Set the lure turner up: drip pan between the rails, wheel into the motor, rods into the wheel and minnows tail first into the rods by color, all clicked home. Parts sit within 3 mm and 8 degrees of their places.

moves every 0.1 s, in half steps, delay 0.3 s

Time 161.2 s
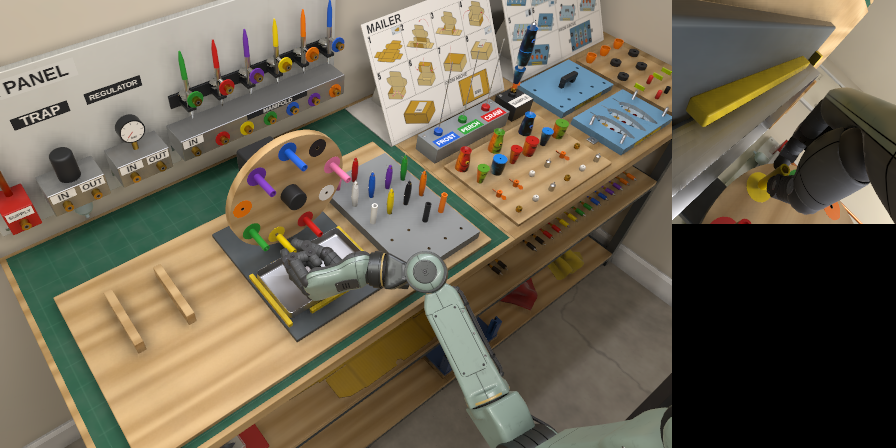C549 R489709417433503574429525434000t520543648i522569650m508554576r487551568e586722323

R487498518m500500499
R489498519
R490500518
R496502507
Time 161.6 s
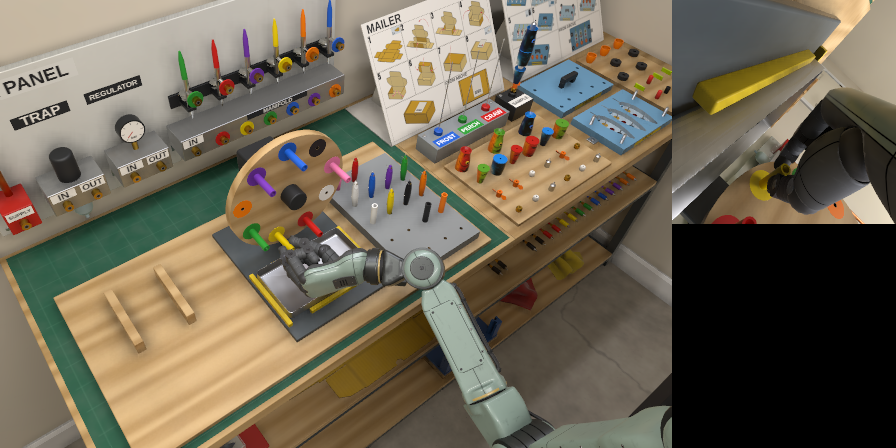C549 R488709419432504574429524434000t520543648i522569650m508554576r487551568e585721325

R499500502
R501500498
R504500493
R504500493
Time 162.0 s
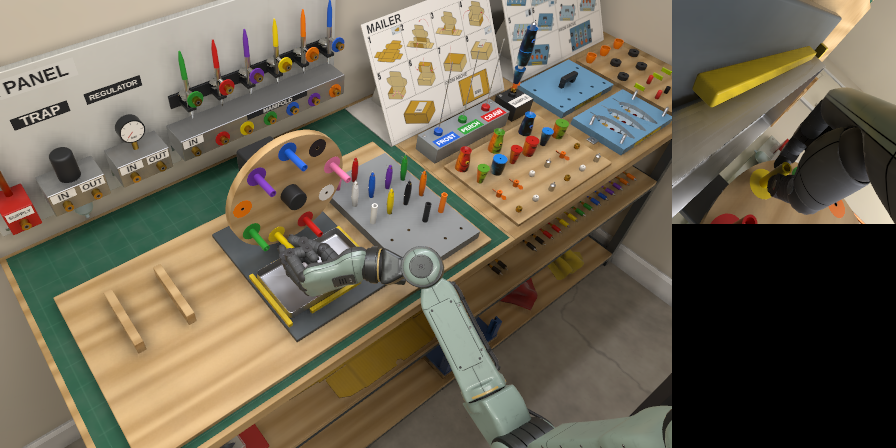C549 R488709419433503574429524434000t519544648i521569650m508554576r487551568e585721325

hold
hold
hold
R496500505t502519493i504480492
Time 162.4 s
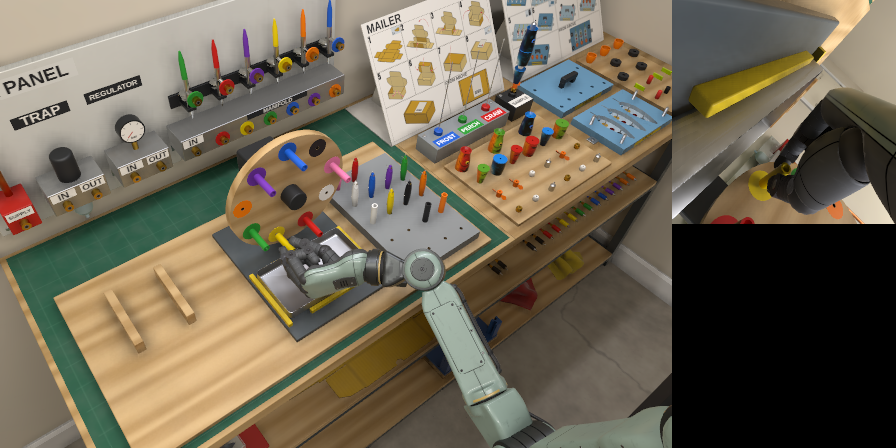C549 R488709418433503574429525434000t519543648i521569650m508554576r487551568e586722324

R495500506t502518494i503481493
R496498505t502517494i503482493
Rt502516495i503483494
hold
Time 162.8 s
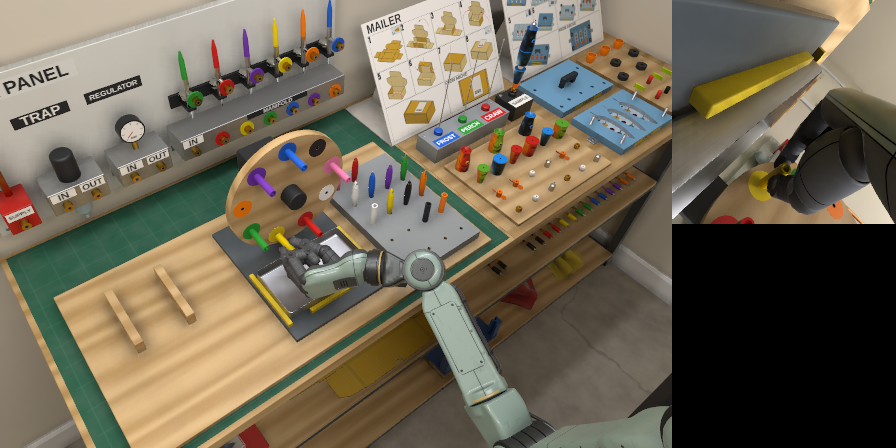C549 R488709419433503574429525434000t519543648i522569650m508554576r487551568e586722324

Ri503484494
R497500503t502515495
R495500506
R495500509
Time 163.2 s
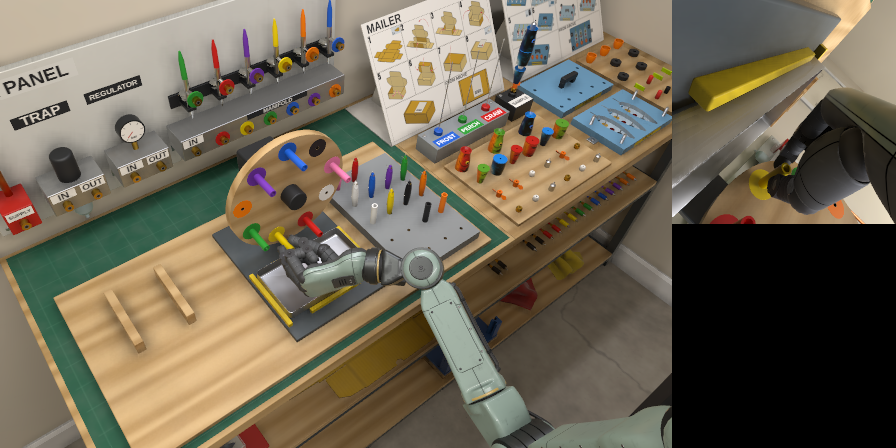C549 R488709419433503574429525434000t519543648i522569650m508554576r487551568e585721325

R495500509
hold
hold
R496502505t502513496i501486495
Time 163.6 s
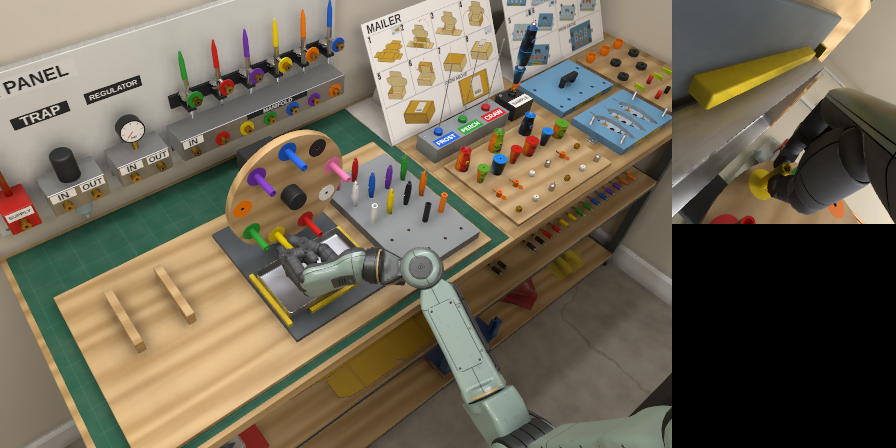C549 R487709419433503574429525434000t519543648i522569650m508554576r487551568e585721325

R499502502t502512497i501487496
R500500500i502488496
Rt502511497
Ri502488496
hold
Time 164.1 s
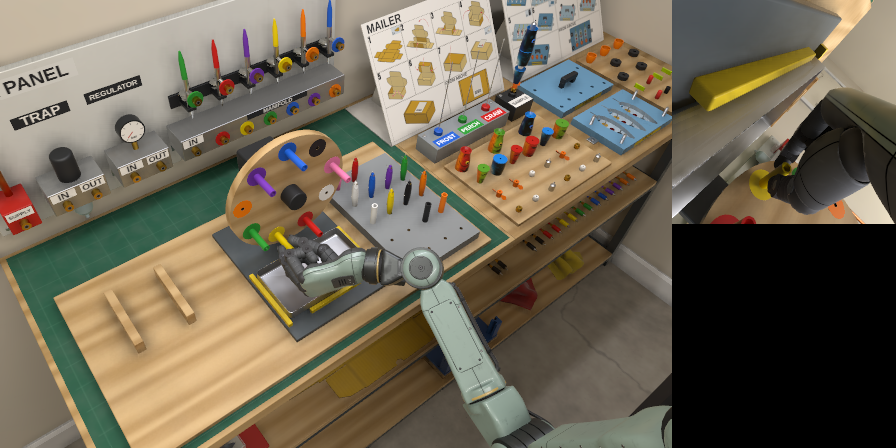C549 R487709419433503574429525434000t519543648i521569650m508554575r487551568e585721325

Rt502508498i501492498
Rt500503499i500497499
Rt500499500i500500499
Ri500500499
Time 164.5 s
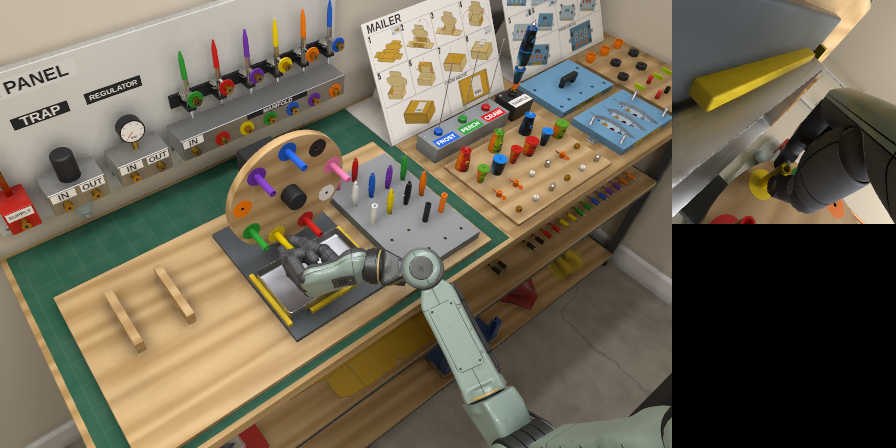C549 R488709419433503574429525434000t519543648i522569650m508554575r487551568e585721325

Rt500499500i500501500
Rt500499500
Rt500497500i500503500
Rt500494500i499506500m500498503r500499503
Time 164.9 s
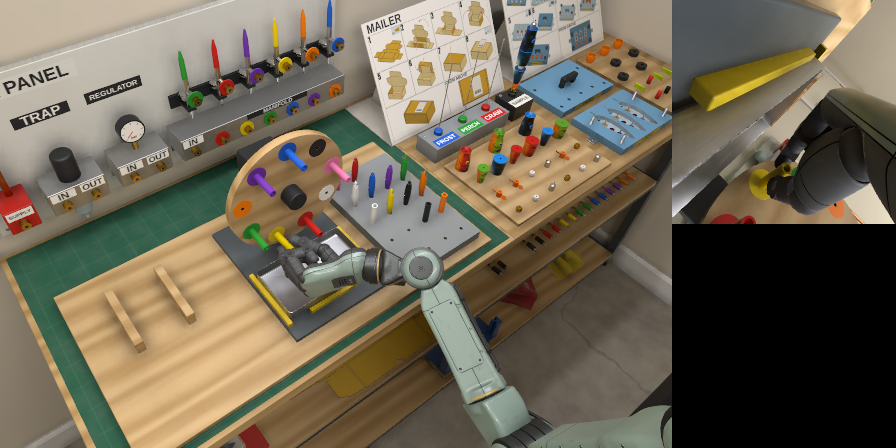C549 R487709419433503574429525434002t519541649i521571650m508554575r487551568e585721325

Rt501493500i499508500m500499505r500498507
Rm500499509r500497508
Rm500500508r500499507
Rr500500505
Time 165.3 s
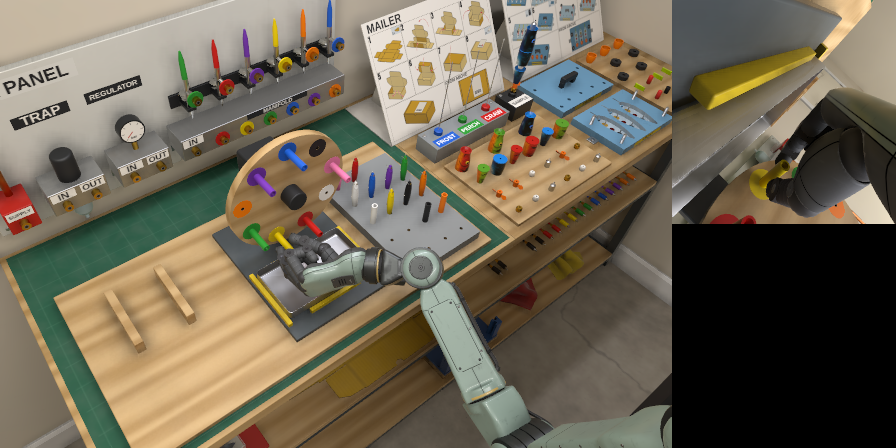C549 R487709419433503574429525434006t519538649i521574650m508554576r487551568e585721325

Rt500499500m500500503r500500503
Rm499500503
hold
Rm500500502
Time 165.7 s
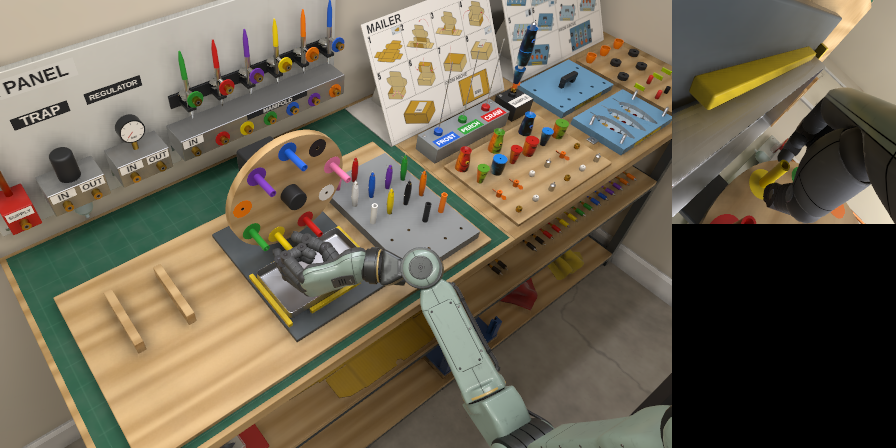C549 R487709419433503574429525434014t520533649i520580650m508552586r487549578e585721325

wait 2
R501498498
R509498486
R518500476
R520500473
R519500474
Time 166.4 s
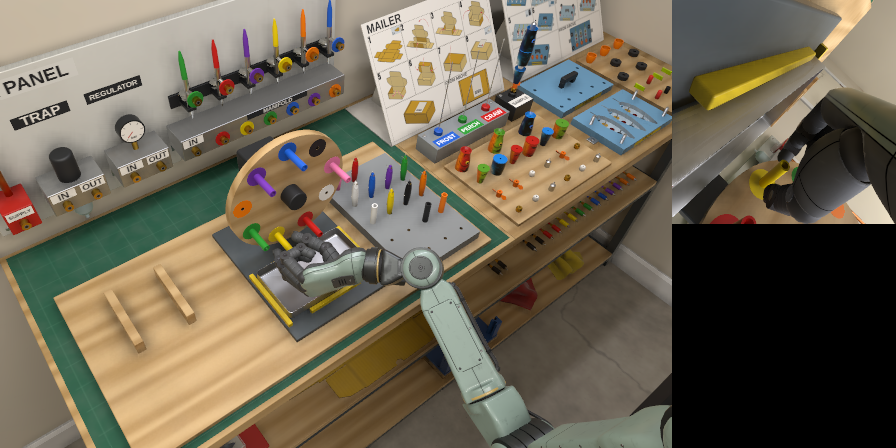C549 R487709419433503574429525434014t520533649i521580650m508552589r487548579e585721325

R512500486
R504500495
hold
hold
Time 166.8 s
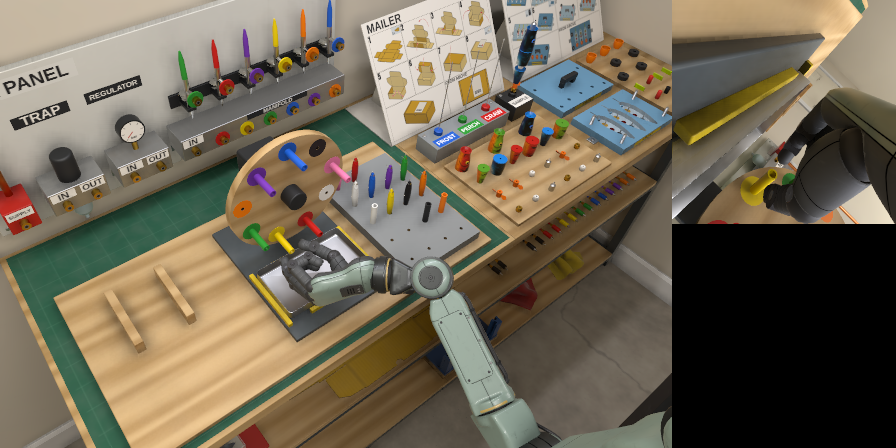C549 R492709414433503574429525434014t520533649i521580650m508552589r487548579e588723319

R500502500t500501500i500498500
R500504500t500505500i500494500
hold
R499502502t500504500i501494500
R499500502t500504500i501494500
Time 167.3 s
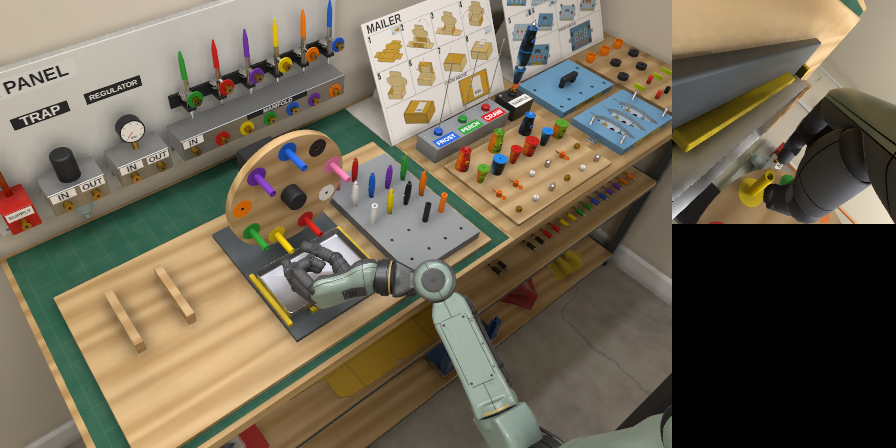C549 R492709413433503574429525434014t520533649i521580650m508552589r487548579e589724319

Rt500504500i501494500
Rt500504500i501494500
R499500502t500504500i501494500
R497500503t499504500i500494500
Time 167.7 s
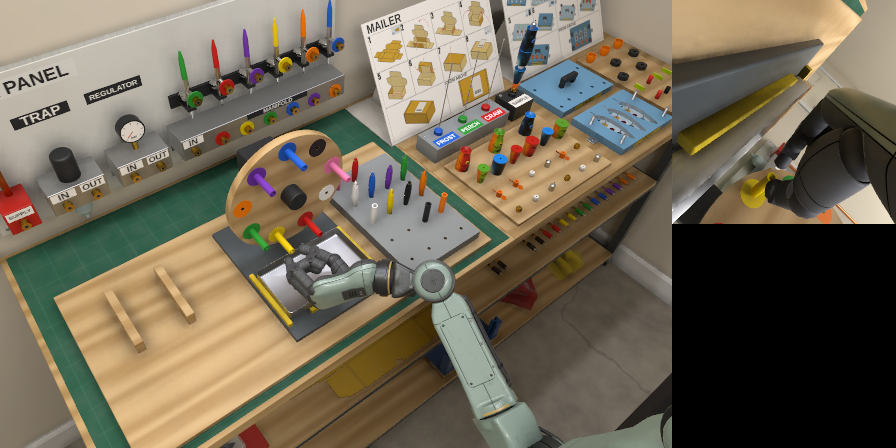C549 R492710413433503574429525434004t520539649i521572650m508552589r487548579e589724319

Rt499504500i500495500
R499500502t500504500
R499500502t500505500
R499500502t500503500
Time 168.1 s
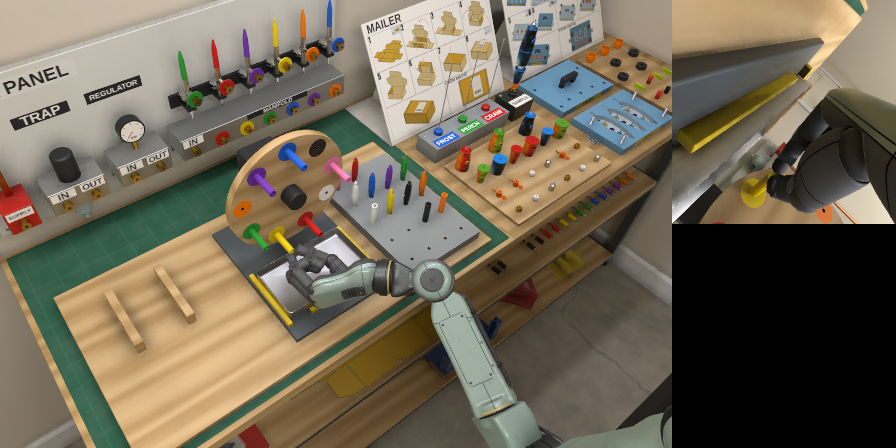C549 R492710414433503574429525434000t520544649i522565651m508552589r487548579e589723319

R497500503t501504499i501496499m500500499r500500499
R485500518m500500498
R474500531t501507498i501494498m500500497r500500498
R485500521t501510497i502489496m500500496r500500496
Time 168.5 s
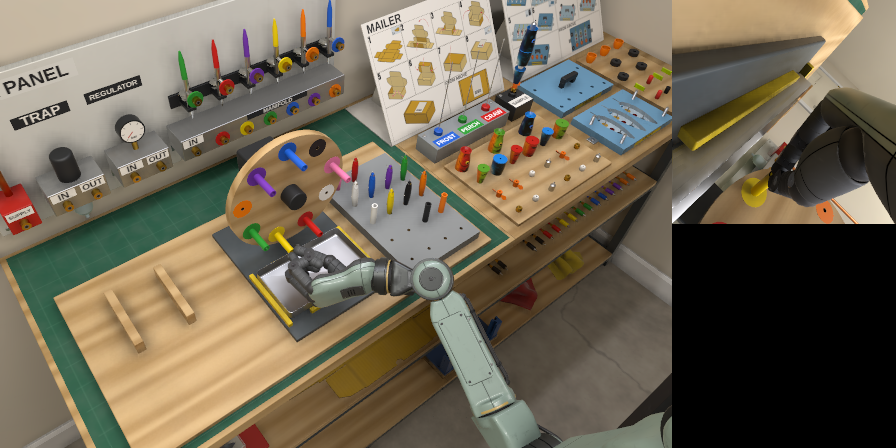C549 R491710414433503574429525434000t519546649i522562650m508552589r487548579e588723320

R493502512t501512496i502490496m500500496
R494502508t501513496i502488496m500500496r500500497
Rm500500496r500500497
hold
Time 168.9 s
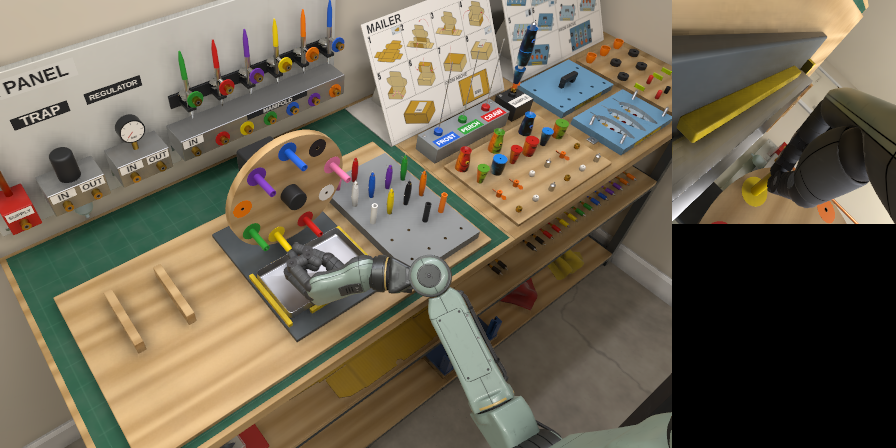C549 R490709415432504574429524434000t519545649i523559650m508552586r487548577e587723321

R495502506t502506498i501494498m500500497r500501497
hold
Ri500494498m500501500r500501500
Rt501506498i500496498m500500501
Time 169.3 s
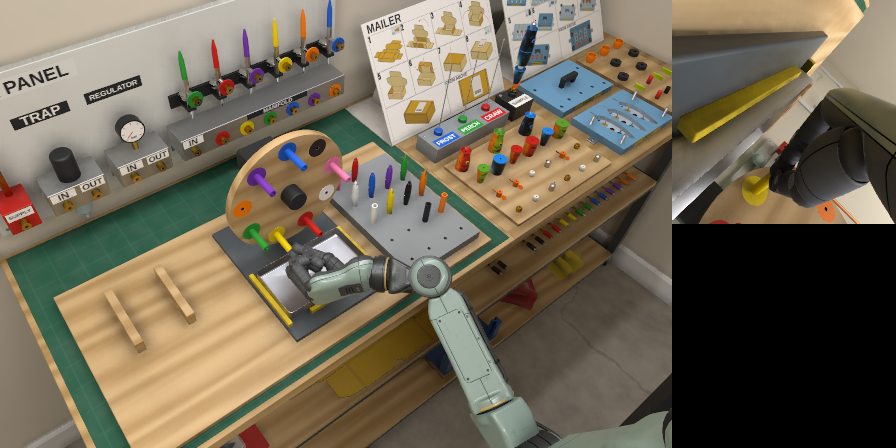C549 R490709415433503574429524434000t519547649i524559649m508552581r487548573e588723321

R497500503t500502500i500499500
R500498500t501500500i501500500r500499500
R505496494499500502500t501500500i500502501m500500499
R513494487496502502500
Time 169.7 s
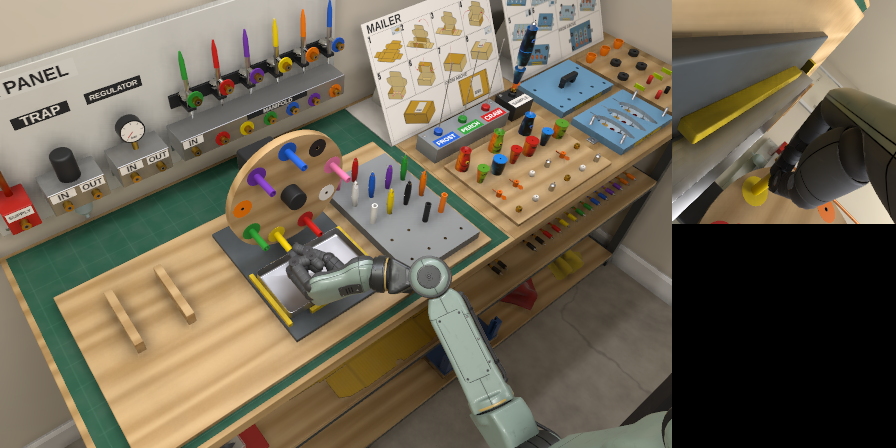C549 R490709415433503574429525434000t519546649i523558649m508553580r487550572e588723321

R530488486486510501500t500499500i500503501
R546484489476518504500t500496500i499508501m500500505r500500503
R556482505465526505500t500494500i498511501m500500507r500500506
R562486523456532505500t500491499i497513500m500500507r500500506
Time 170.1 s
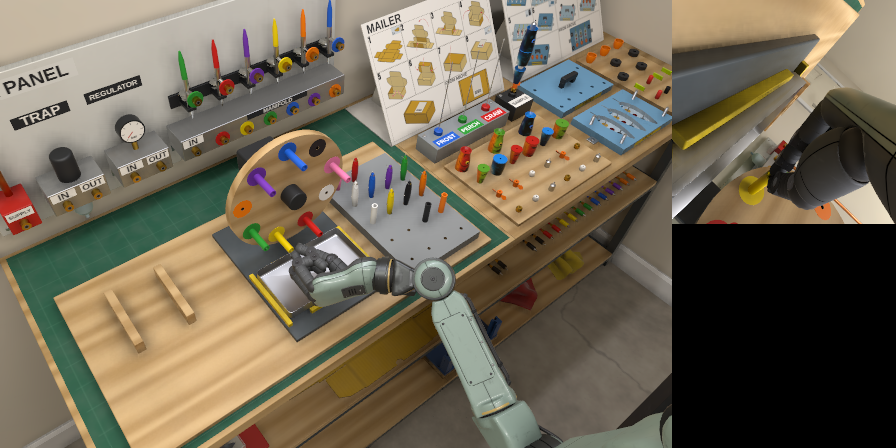C549 R493708413434505575428522435000t519544649i524559650m508553579r487549571e589723319

R563488537451536506500t500490499i498513499m500500505r500500504
R562488544451536506500t500490500i498512500r500500502
R564488548450538507500i499508500r500500502
R569490552448540506500t500498500
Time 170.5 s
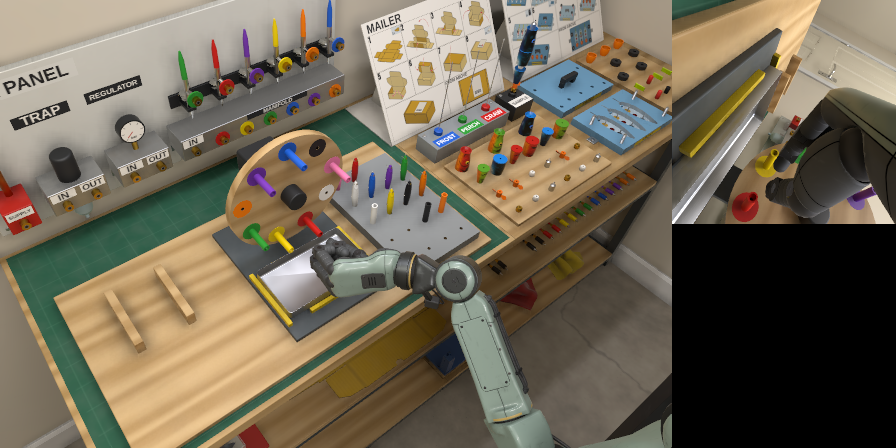C549 R506706416450526583415502448006t519537649i521571650m508552587r487549578e591725316

R574486554446540505500t501501500m500500501
R574486554445538506500t501502500
R573486553447538508500t500502500
R570484553448540506500
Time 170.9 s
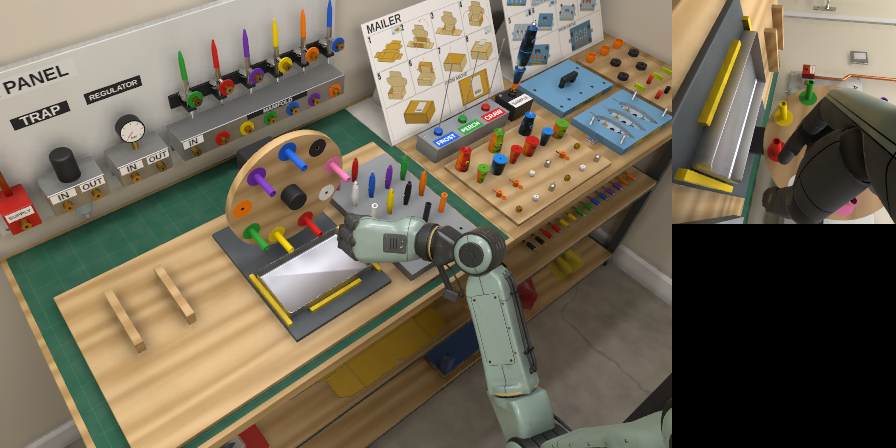C549 R522705427472556578404483477018t519529649i520581650m508552589r487549580e591722324

R569484552446540505500
R567484551446538505500
R564488551448538506500
R560492550448540506500
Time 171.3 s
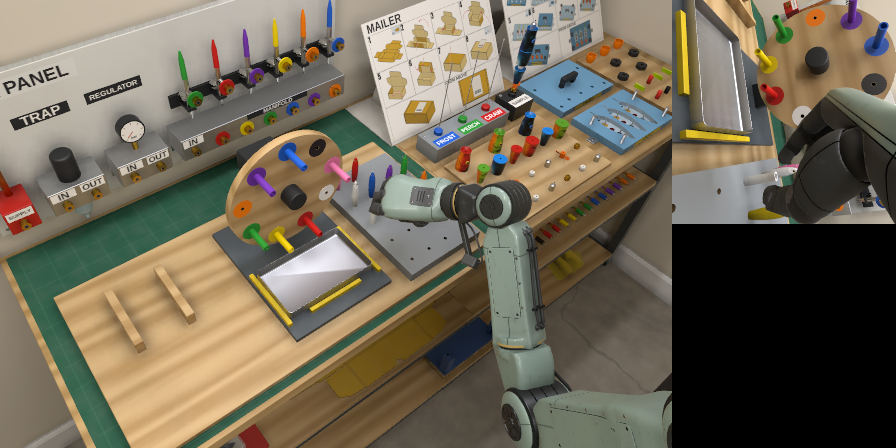C549 R539703438488583554404476515016t519531649i520581650m508552590r487549580e591716340

R552502544455534504500
R543514533463528503500
R529518522475520502500
R514516512489510501500
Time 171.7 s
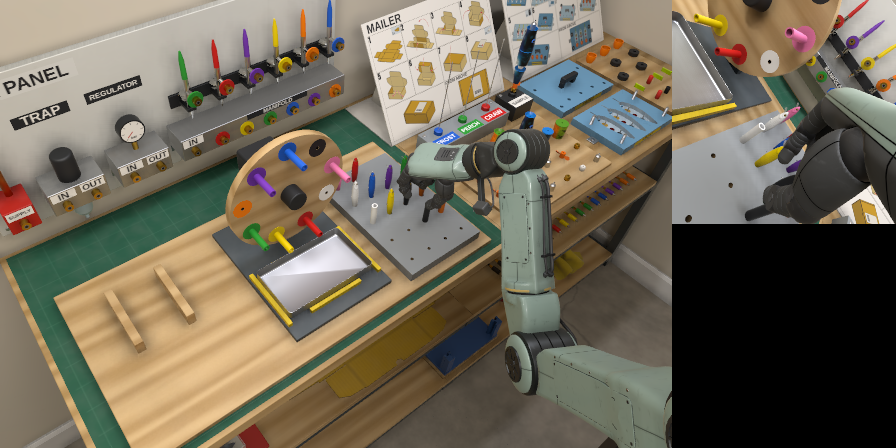C549 R553701448495598519414485550016t519531649i520581650m508552590r487549580e593705358

R505510504497504500500
hold
hold
R500516497501498498500t500502500i500497500
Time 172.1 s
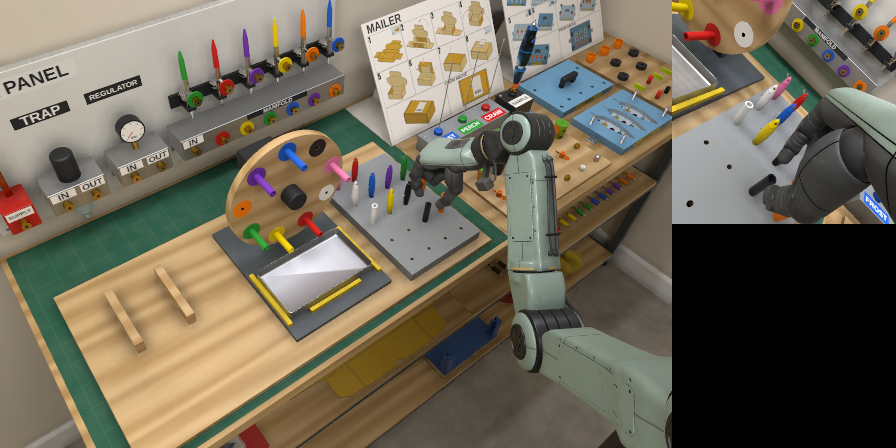C549 R558705451494600504421493561016t519531649i520581650m508552590r487549580e595699365

R500530497t500505500i500495500
R500532500i500495500
R500524500t500504500i501494500
Rt500504500i501494500
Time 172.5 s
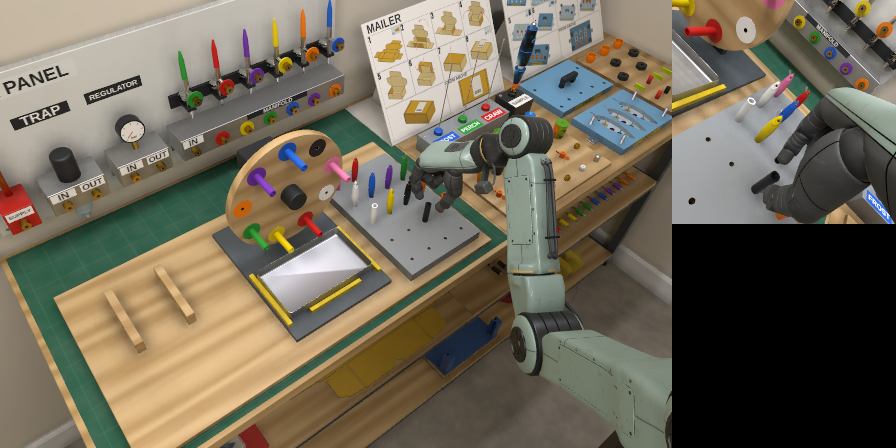C549 R558708451495600504421494561014t519533649i520579650m508552590r487549580e595700364

R500504500t500504500i501494500
Rt500504500i501494500
Rt500504500i501495500
Rt500501500i500498500
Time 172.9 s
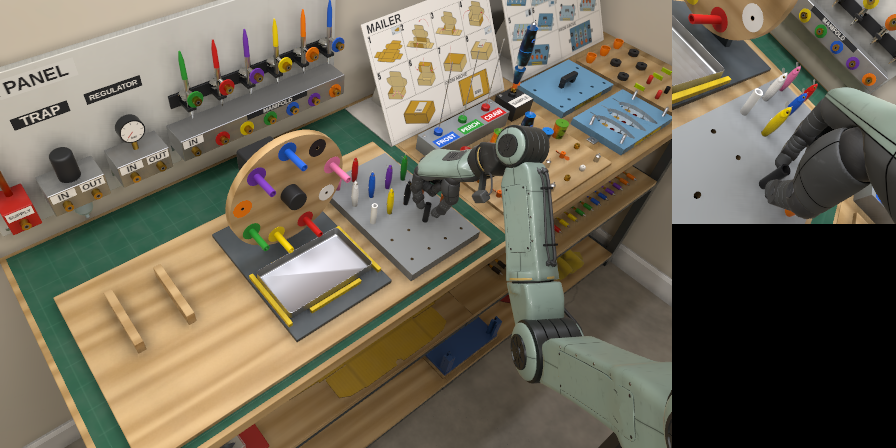C549 R558712451495600504421494561005t520538649i521572650m508552590r487549580e595702362

Rt500504499i500495498m500500499r500500499
R500492497502500501500t501508497i501491496m500499496r500500496
R498480496504498501500t501510496i502490496
R495464491515496504500t501510497m500500496r500500496
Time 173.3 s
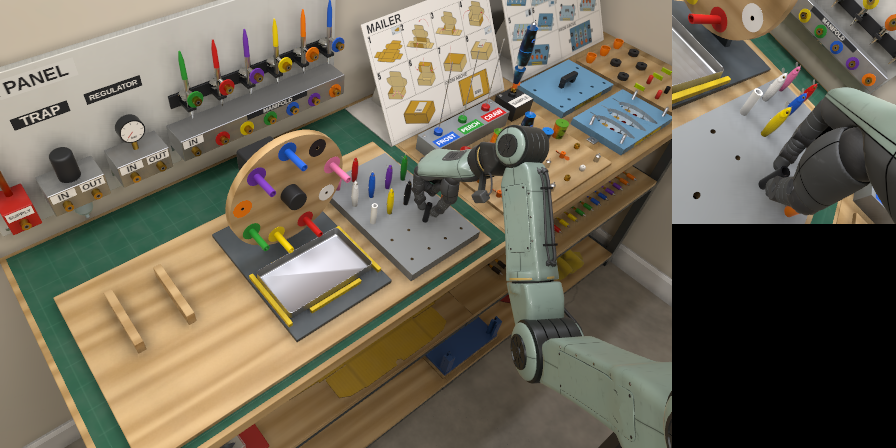C549 R558712451495600504421493561002t520540649i522569651m508552590r487549580e595702362

R490450484525494511500t501510497m500500496r500500497
R486446473538490516500m500500496r500500497
R480450465549486520500m500500496r500500497
R474458463555484522500m500500496r500501497
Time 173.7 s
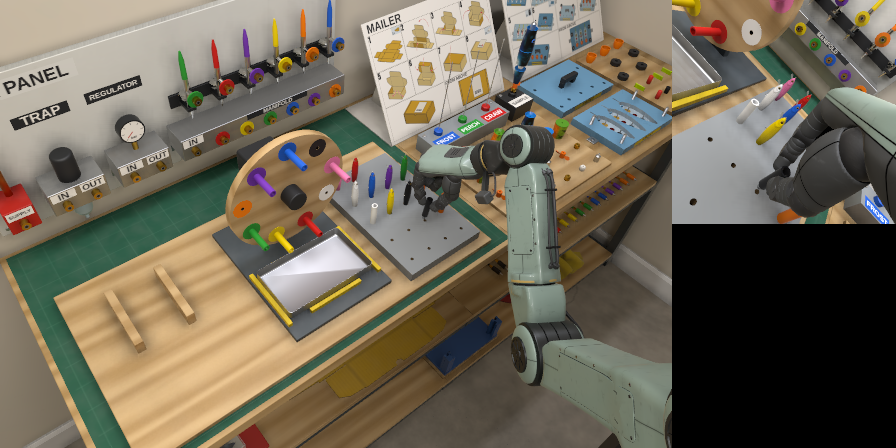C549 R557706450492599512420486559000t520541648i522568650m508552585r487549575e595703361

R471464463556484523500
R467466462556484523500m500500497r500501497
R461464460556484523500
R452460457556484523500m500501498r500501498
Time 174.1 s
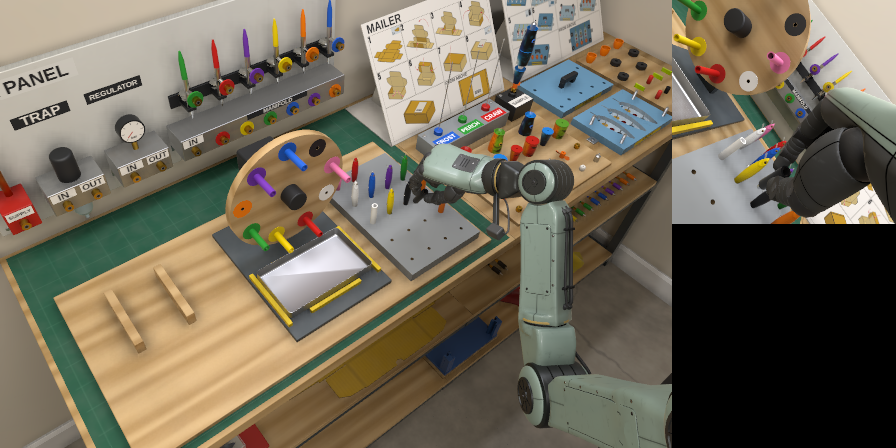C549 R552695444475586545419456539000t519541648i522568650m508552580r487549571e598712348

R444458458556484523500
R435456459553484524500m500502499r500502499
R430456462550486521500
R426458470546486520500
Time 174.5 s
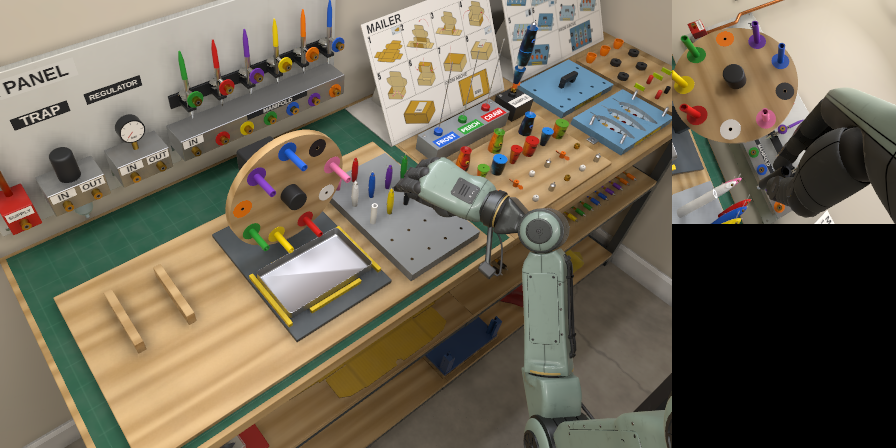C549 R542685436456555571426433506000t519541648i522568650m508553577r487551568e599721330

R425462477543488517500
R426466485538490516500
R430472496533490514500
R442480507524492509500
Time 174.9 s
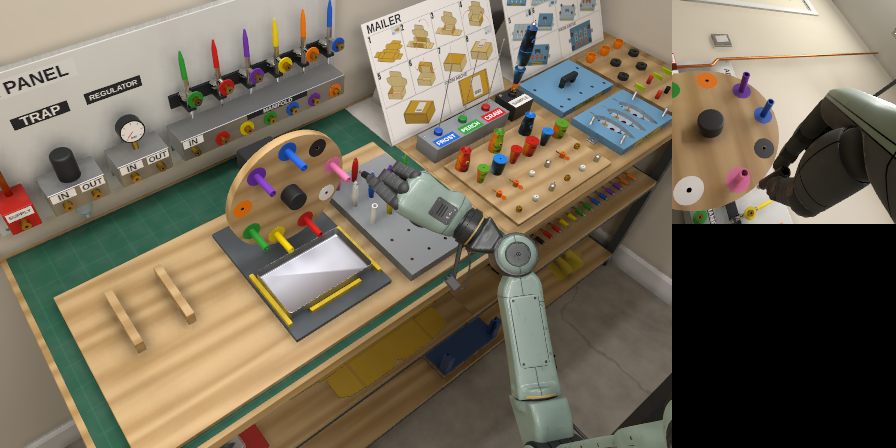C549 R526674429442519579438426472001t519541648i522568650m508554576r487552568e596724321

R464488512513496506500
R481494510506498502500
hold
hold
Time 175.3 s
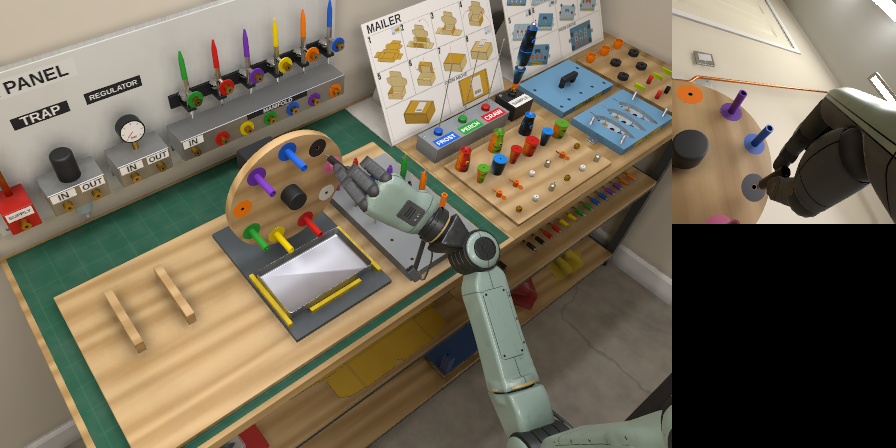C549 R512667428437497577447429454001t519541648i522568650m508554576r487552568e592722325

hold
Rt502510497
R499500502
R496500502497504497500
R495500503
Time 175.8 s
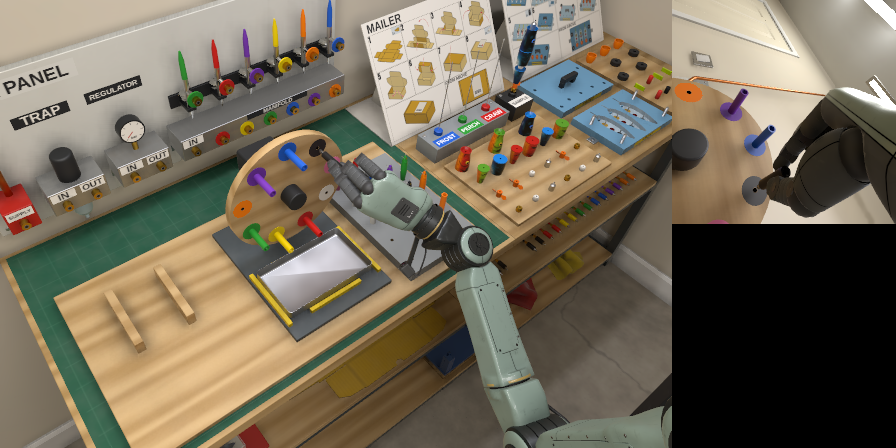C549 R510667429436495577447430452001t519541648i522568650m508554576r487552568e591721327

R495500503498502499500
R494500508
R492500509
R494500508
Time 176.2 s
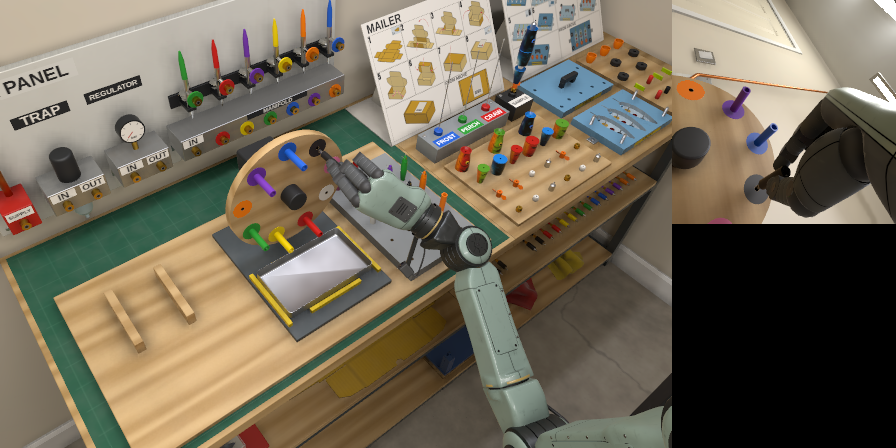C549 R510667430438497578446430454001t520541648i522568650m508554576r487552568e590721327

hold
hold
hold
hold
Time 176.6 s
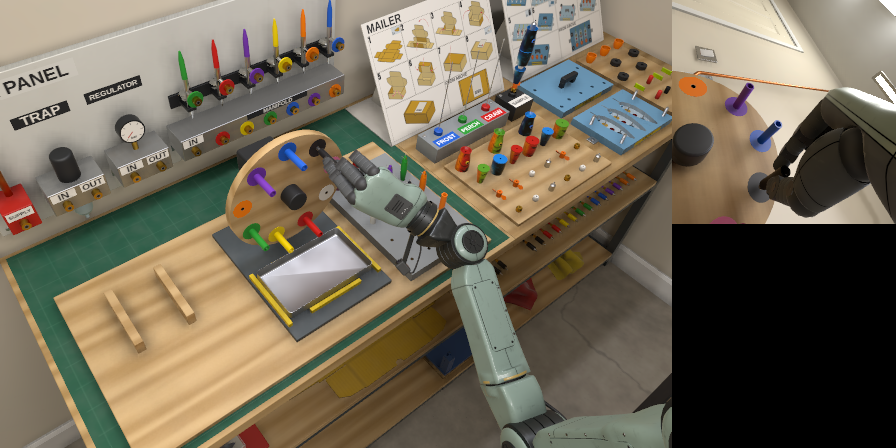C549 R508667432438497579445430455001t520541648i522568650m508554576r487552568e589721329

R499500504t502512497i501488496r500499500
R498500506t504519494i503482493
R496500507t504522493i504479492
R495502509
R491502514
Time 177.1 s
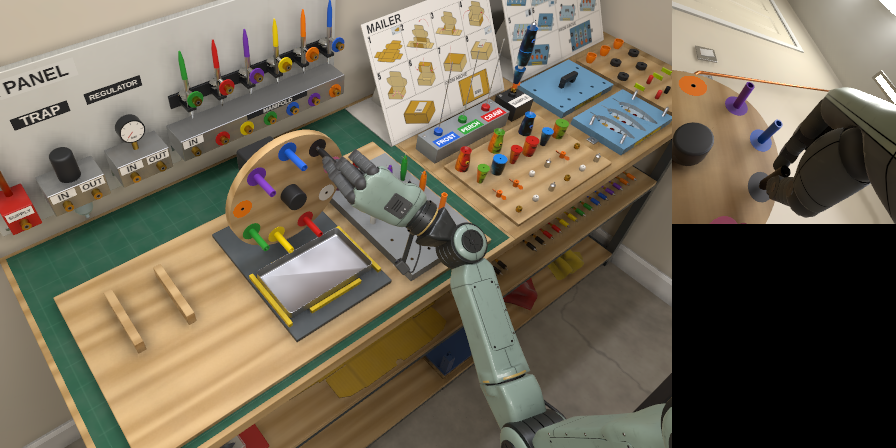C549 R508667432438497579445430455001t520541648i522568650m508554576r487552568e589721329

R489502517t503520493i501478491
R489502517
R490504515t502520493
R494504510
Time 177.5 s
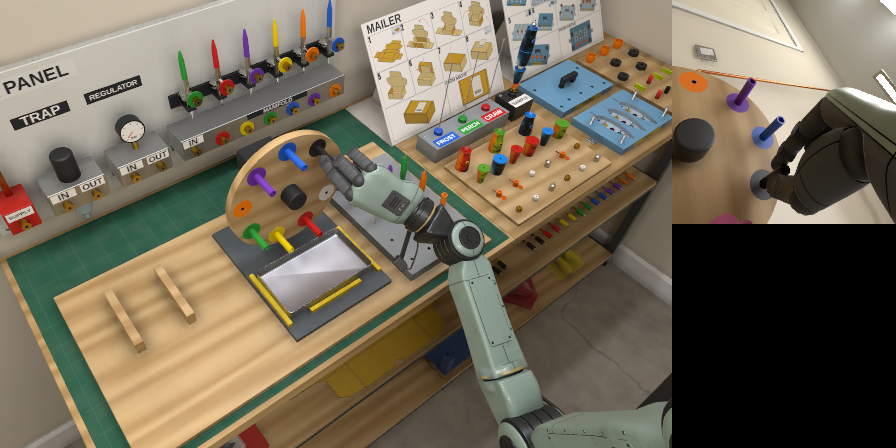C549 R507667434438497578446430454000t520543648i525568650m508554576r487551568e589720331

R499504504
R500502500
R503500497
R504500495
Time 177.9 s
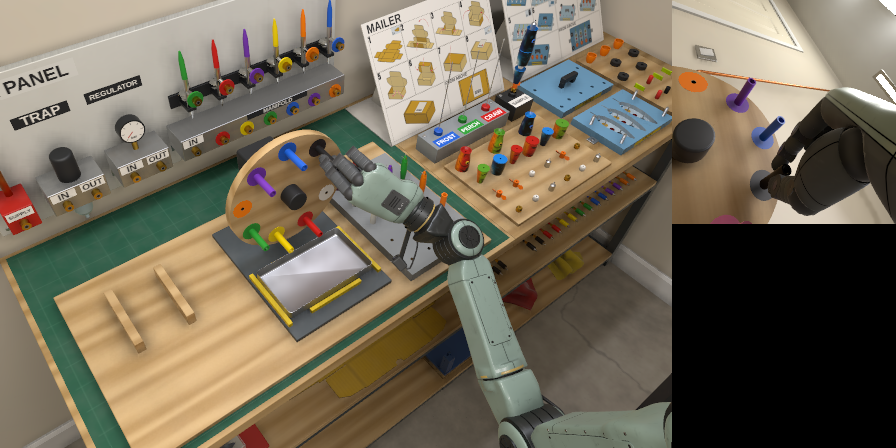C549 R507667434438497578446430454000t518543648i525568650m508554576r487551568e588720331

R503500497
hold
hold
R497500503t504519493i501480491
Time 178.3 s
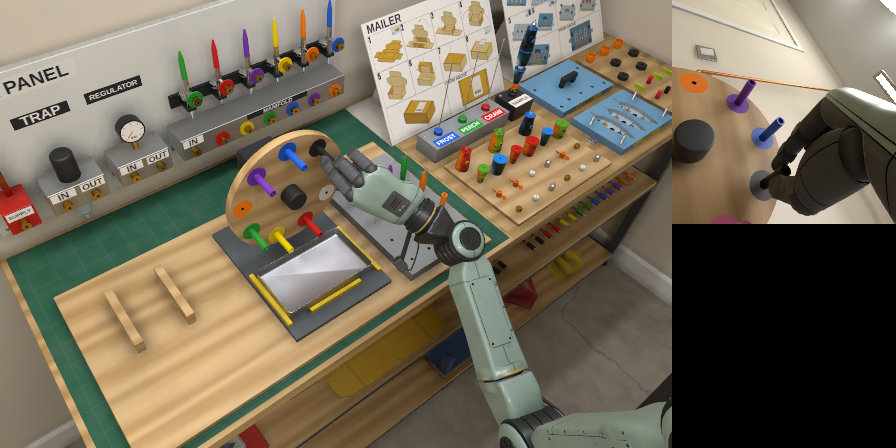C549 R507667433438497578445430454000t518543648i525567650m508554576r487551568e589720330

R496500507t504517494i500481492
Rt504516495i501482493
Rt504516495i503483494
Rt504516495i503484494
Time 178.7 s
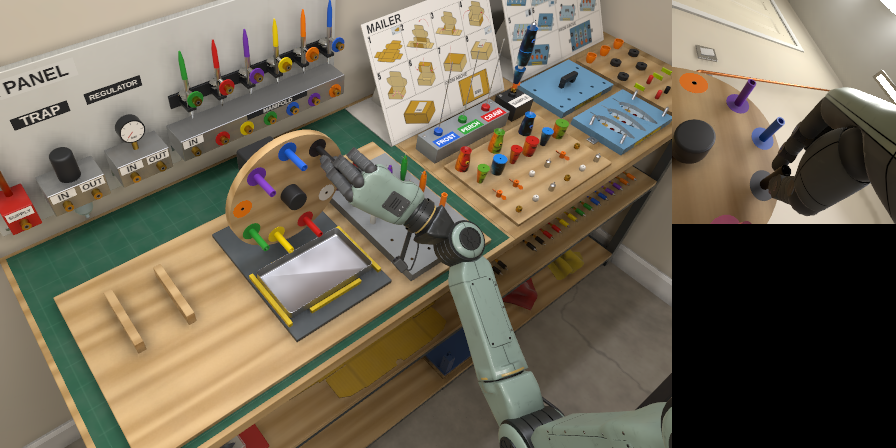C549 R507667433438497578445430454000t518543648i523567650m508554576r487551568e589720330

Rt503515495
R497500503i502485494
R496500507
R494500510t503514496
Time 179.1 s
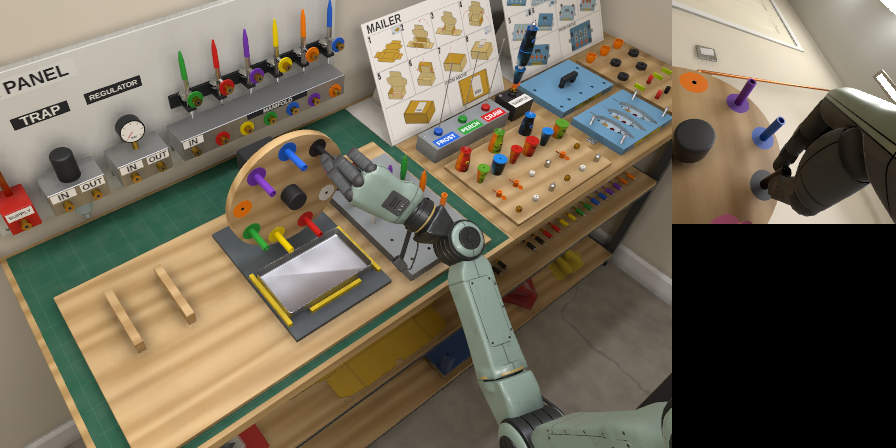C549 R507667433438497578446430454000t518542648i522568650m508554576r487551568e589720330

hold
hold
R494502510
hold
